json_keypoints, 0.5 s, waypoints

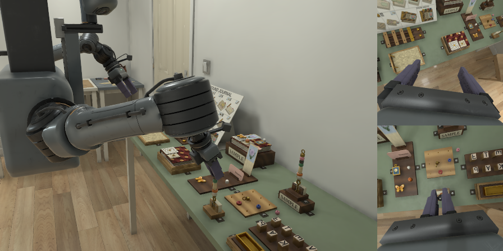R 478 -225 137, 47 3 -88, 5 -100 0, 14. L 369 386 279, 48 -33 -81, -50 -86 5, 94. Base. Camera 35 -955 572, 40 86 -31, 91 -42 2
{"right": {"points": [422.2, -228.4, 243.3, 477.3, -208.1, 137.3, 479.1, -242.1, 137.2]}, "left": {"points": [311.1, 425.0, 376.1, 340.6, 336.3, 281.7, 397.7, 434.9, 275.8]}, "base": [0.0, 0.0, 0.000]}

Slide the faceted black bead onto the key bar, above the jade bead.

{"right": {"points": [422.2, -228.3, 243.5, 476.9, -200.5, 137.5, 479.5, -249.5, 137.3]}, "left": {"points": [310.9, 425.1, 376.0, 340.6, 336.4, 281.7, 397.7, 434.9, 275.9]}, "base": [-0.6, 0.2, 0.000]}
